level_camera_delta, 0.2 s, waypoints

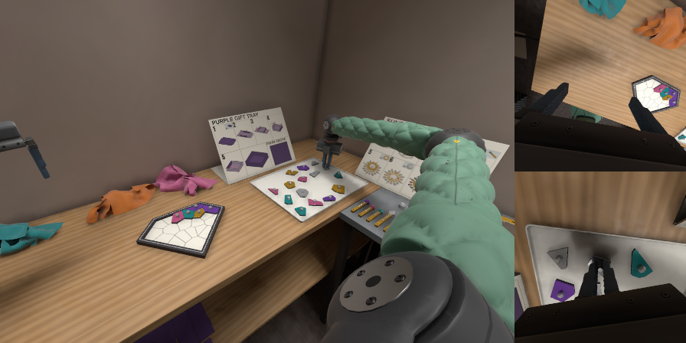R 347 518 986, 0 100 0, 83 0 -55, 11. L -535 257 402, 0 100 0, 68 0 74, 110. Base. Camera 551, 0 49 87, 100 0 0

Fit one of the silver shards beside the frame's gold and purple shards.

R480484486500486500489 L500500500 B500500500
